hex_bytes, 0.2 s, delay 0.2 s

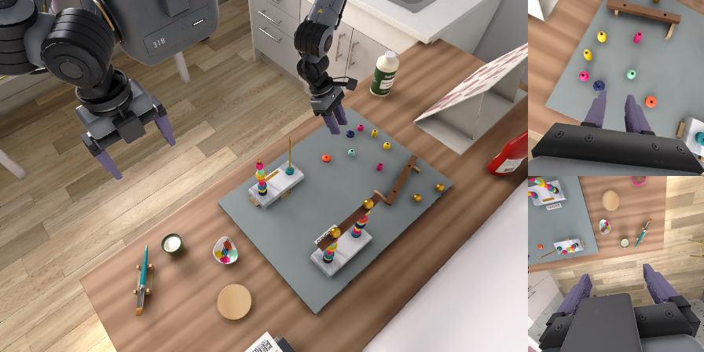R -234 462 350, 0 100 0, -77 0 -64, 94. L 179 815 693, 40 87 -29, -58 -1 -81, 34. Base. Camera 894, -5 84 54, 100 6 0

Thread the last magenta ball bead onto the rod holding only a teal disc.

8008008008008008000008D16D88908C18046B6A30800800800
